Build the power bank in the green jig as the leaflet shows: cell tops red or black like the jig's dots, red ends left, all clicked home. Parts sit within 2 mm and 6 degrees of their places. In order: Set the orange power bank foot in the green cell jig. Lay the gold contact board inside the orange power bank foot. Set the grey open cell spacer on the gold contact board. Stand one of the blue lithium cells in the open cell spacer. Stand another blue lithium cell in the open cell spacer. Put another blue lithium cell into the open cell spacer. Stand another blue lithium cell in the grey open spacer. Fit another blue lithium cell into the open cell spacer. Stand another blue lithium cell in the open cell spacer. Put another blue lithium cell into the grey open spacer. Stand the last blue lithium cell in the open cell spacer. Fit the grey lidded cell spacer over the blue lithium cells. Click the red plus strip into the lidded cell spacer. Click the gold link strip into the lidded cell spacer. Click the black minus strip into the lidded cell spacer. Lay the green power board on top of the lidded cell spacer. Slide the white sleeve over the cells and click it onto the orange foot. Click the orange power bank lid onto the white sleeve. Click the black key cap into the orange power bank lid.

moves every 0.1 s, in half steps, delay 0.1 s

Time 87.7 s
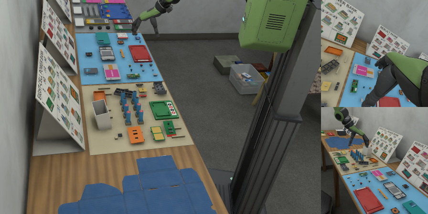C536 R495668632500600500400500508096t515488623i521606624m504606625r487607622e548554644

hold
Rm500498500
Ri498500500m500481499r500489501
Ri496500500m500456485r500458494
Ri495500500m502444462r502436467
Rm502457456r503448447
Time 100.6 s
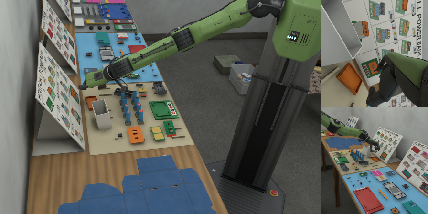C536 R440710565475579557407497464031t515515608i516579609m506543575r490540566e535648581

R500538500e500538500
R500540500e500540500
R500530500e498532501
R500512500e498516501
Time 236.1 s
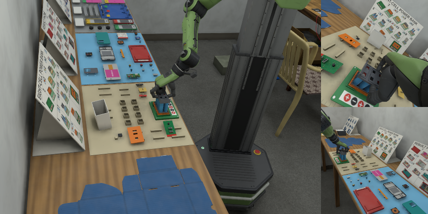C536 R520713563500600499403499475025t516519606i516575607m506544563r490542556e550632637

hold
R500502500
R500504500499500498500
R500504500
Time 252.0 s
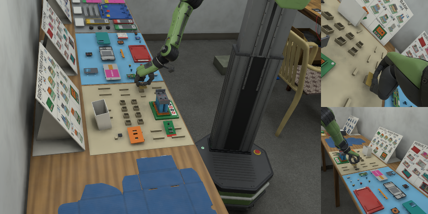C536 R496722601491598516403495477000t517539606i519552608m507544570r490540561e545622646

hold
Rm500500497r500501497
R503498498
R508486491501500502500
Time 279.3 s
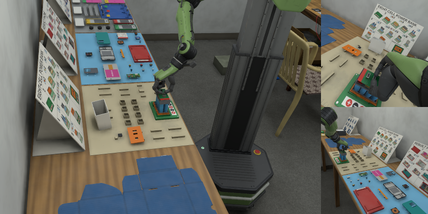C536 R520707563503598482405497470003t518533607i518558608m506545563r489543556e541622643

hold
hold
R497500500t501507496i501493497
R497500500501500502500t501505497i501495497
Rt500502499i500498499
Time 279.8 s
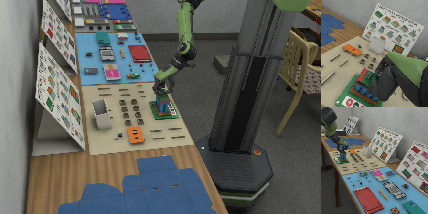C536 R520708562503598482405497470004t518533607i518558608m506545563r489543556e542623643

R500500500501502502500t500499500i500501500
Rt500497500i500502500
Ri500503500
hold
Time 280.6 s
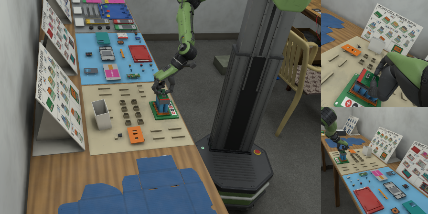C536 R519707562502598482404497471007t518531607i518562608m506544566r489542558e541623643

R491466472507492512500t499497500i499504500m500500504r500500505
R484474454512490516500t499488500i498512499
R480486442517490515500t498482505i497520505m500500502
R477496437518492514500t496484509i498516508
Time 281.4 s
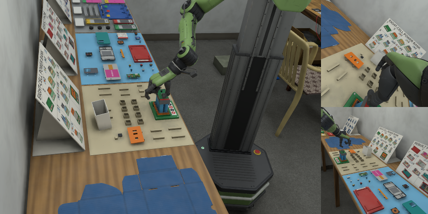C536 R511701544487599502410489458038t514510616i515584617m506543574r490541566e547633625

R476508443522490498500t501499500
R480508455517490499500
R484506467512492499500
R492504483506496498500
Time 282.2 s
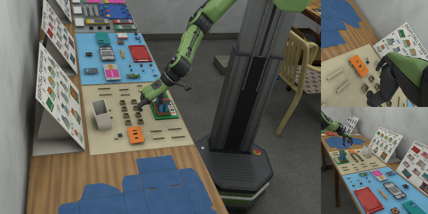C536 R505704530488597519414499449041t515508617i515585617m506543574r490541566e554638603

hold
B500500496
B500500485
B500500468
R498500504 B500500453
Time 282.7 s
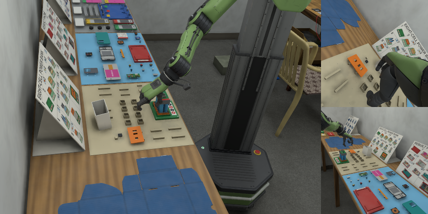C536 R504704531488597519413499450041t515508617i515585617m506543574r490541566e553638605

B500500441
B500500434
R500500500500500500500 B500500431
B500500433
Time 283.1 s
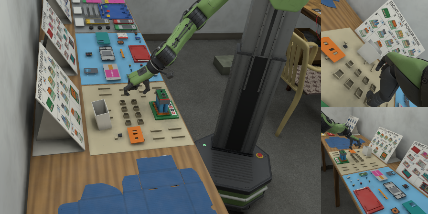C536 R488704559491597521406499466041t515508617i515585617m506543574r490541566e549638621

B500500439
B500500449
B500500462
R502498499 B500500479
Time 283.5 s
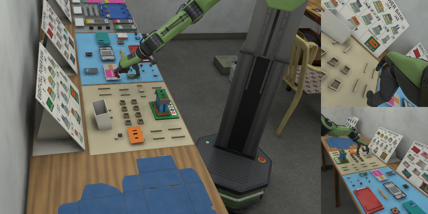C536 R476704591495597522401499484041t515508617i515585617m506543574r490541566e548638640

B502500493
R502498496 B511500501
B525500502
B540500501
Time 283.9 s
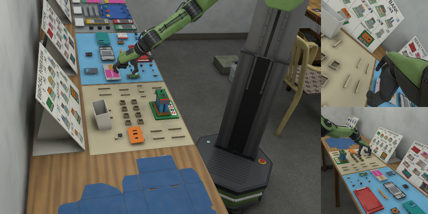C536 R474704596496597522401499488041t515508617i515585617m506543574r490541566e547638643

B550500501
B556500501
B559500501
B557500500
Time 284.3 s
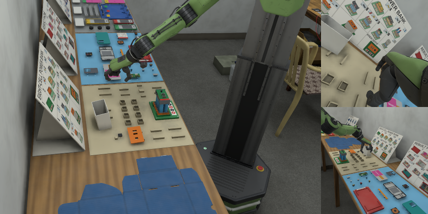C536 R466704576496597522401499488041t515508617i515585617m506543574r490541566e539638623

B550500500
B540500500
B527500500
B512500500
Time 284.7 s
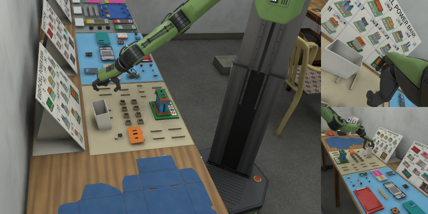C536 R457704555496597523401499488041t515508617i515585617m506543574r490541566e530638603

hold
hold
hold
hold
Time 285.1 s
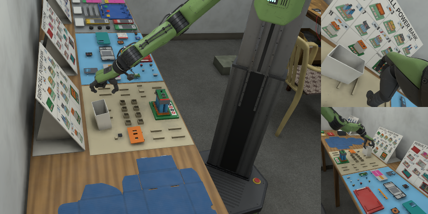C536 R456704553496597522401499488041t515508617i515585617m506543574r490541566e529638600

hold
hold
hold
R501498484502496496500
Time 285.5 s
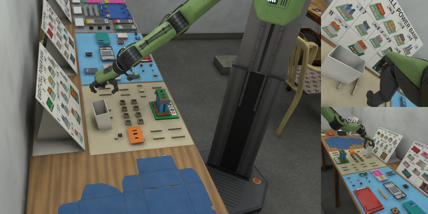C536 R456704553496597522401499488041t515508617i515585617m506543574r490541566e529638600

R497500464505492494500
R495502445507486489500
R495502438510482487500
R495500435509482485500
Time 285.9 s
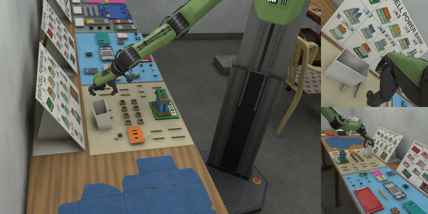C536 R455704546499597525402504482041t515508617i515585617m506543574r490541566e528637592

R495500441506482488500
R498500451503486490500
R499500466502490493500
R499500483502494496500
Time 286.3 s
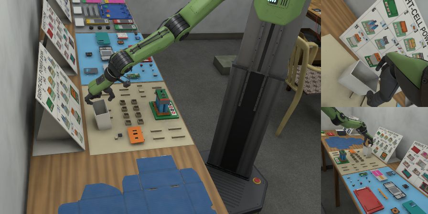C536 R454705534505595530406515470041t515508617i515585617m506543574r490541566e527633575

hold
hold
hold
R500512500499498498500
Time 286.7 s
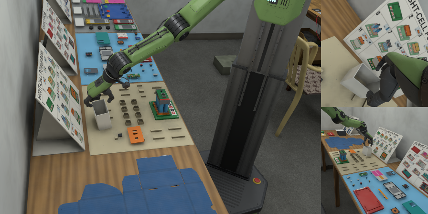C536 R454705532506595531407517468041t515508617i515585617m506543574r490541566e526632572

R500524500
R502526499496500498500
R502522499
R500516500
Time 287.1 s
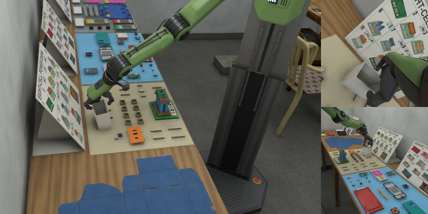C536 R454709532507595530407517467041t515508617i515585617m506543574r490541566e526630570

R500510500499500498500
R500504500
hold
Rt500503496i500495494
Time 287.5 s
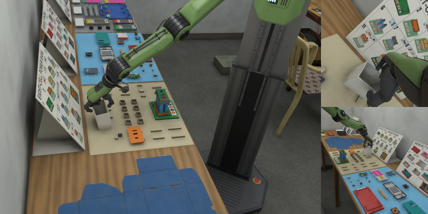C536 R454711531508595529407518467041t515508617i515585617m506543574r490541566e526629567

Rt500505492i500495492
R500500500i500495493
Rt501504495
Rt500503502i500496501m500500499
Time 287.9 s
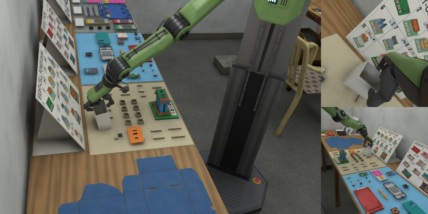C536 R454711532508595529407518467034t515513610i515581610m506543574r490541566e526629567

Rt500508503i501491500m500500497r500500497
Rt500512502i502486499
R500492500501500502500m500500497r500500497
R500484500t502513497i502488496m500500497r500500497
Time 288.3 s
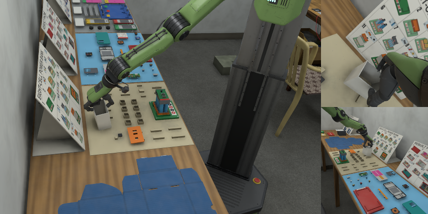C536 R454711531508595529407518467033t515513612i515579611m506543572r490541564e526629567

R500476500504500502500m500500497
R502472499m500500497r500500497
R502480499503500500500t500513497i501489497m500500497r500501497
hold
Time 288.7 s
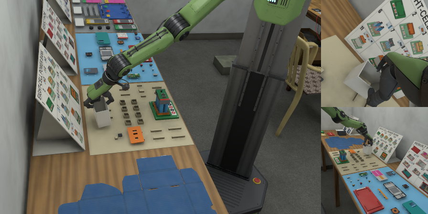C536 R454707532506595531407517467032t516513612i516578610m506543568r490541561e526631571

Rm500500497r500501497
hold
R501498502
R506496505m500501498r500501499
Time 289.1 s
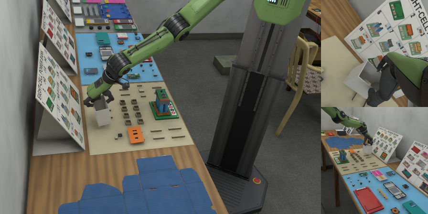C536 R454706531507595532407517467032t515514612i515578610m506543565r490542557e526631571

R511494511503504500500
R519492521504506499500
R526488530506508501500
R536484540505510504500
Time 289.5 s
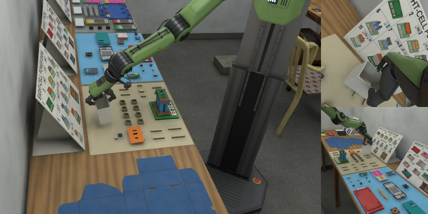C536 R457705534507594533406518470033t515514612i515578610m506544563r490543556e527634575

R544480550505512506500
R551478556502512509500
R557474560500512510500
R559472563500512510500
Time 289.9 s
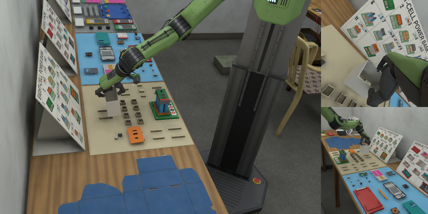C536 R466700544505593535403514478033t515514612i515578610m506544563r490543556e531639592

R562472566499512511500
R564472567499512511500
R566472568497512510500
R566472568497512510500
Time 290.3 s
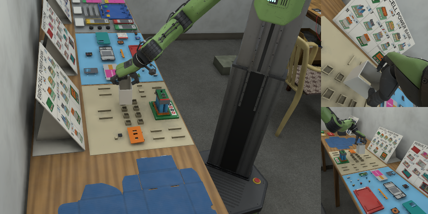C536 R477695557500594534401506486033t515514612i515578610m506544563r490543556e534639614

R566472568499512508500
R566472568499512508500
R563472568498512507500
R563472568499512506500
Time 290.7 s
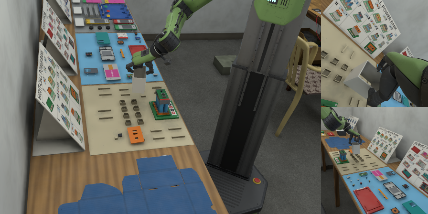C536 R493688574496594533400497496033t515514612i515578610m506544563r490543556e534630633

R564472569499512506500
R562472566501514504500
R558474561500514503500
R548480549500510503500
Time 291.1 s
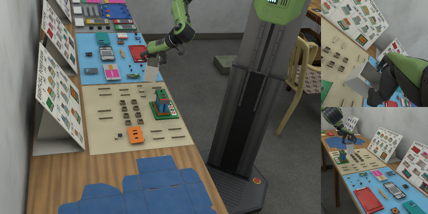C536 R507681590494595532400492505033t515514612i515578610m506544563r490543556e533618645

R537484537501508502500
R519492521
hold
hold
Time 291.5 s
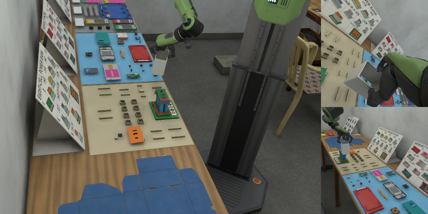C536 R515678598494595532401491511033t515514612i515578610m506544563r490543556e532611650

hold
B500500501
B500500507
B500500518
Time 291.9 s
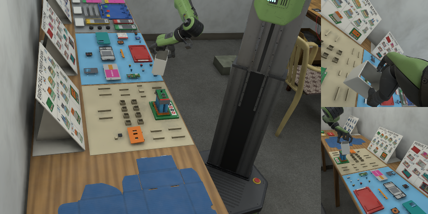C536 R515678598495594532401491511033t515514612i515578610m506544563r490543556e532612650

R502500499 B500500531
R500500497 B500500543
B500500554
R500500497 B500500562
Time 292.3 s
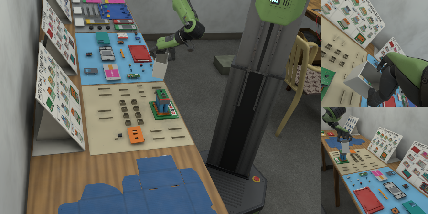C536 R515678588492594532400491502033t515514612i515578610m506544563r490543556e528612641

B500500569
R502498499500500500500 B500500573
B500500575
R502500499 B500500575
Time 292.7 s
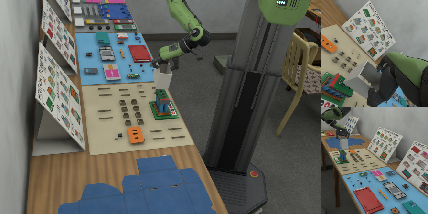C536 R518678565486594530402491482033t515514612i515578610m506544563r490543556e520612620

B500500573
B500500569
B500500562
B500500554
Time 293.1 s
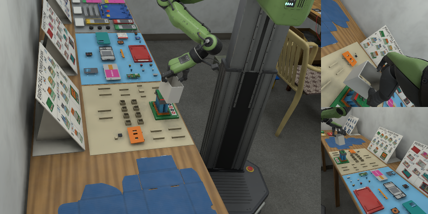C536 R528678541480594526409491461033t515514612i515578610m506544563r490543556e517612595

B500500543
B500500532
R500500503 B500500519
B498500507
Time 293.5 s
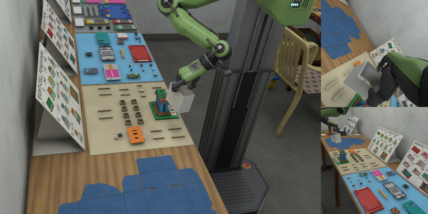C536 R536678527476594523415491448033t515514612i515578610m506544563r490543556e518612579

R500500503 B490500500
B477500499
B470500499
B476500500
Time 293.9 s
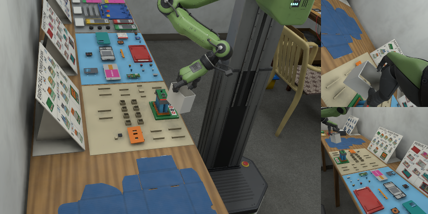C536 R536678530476594523416491447033t515514612i515578610m506544563r490543556e517612583

B489500498
R503500490 B499500487
B502500469
B501500452
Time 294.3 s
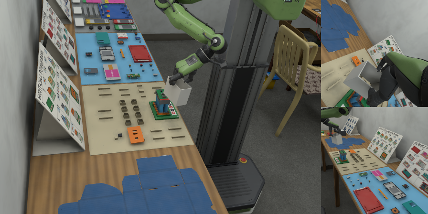C536 R533678539476595522415491448033t515514612i515578610m506544563r490543556e515612590

R497500510500502500500 B500500443
R497498515 B500500440
B500500446
B500500459
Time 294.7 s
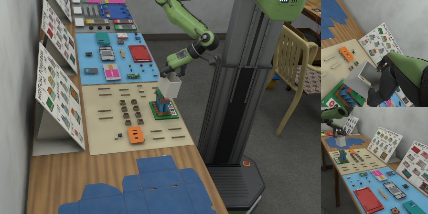C536 R523678555480594527407491464033t515514612i515578610m506544563r490543556e515612608

R504500492500500500500 B500500477
hold
R500498500
hold
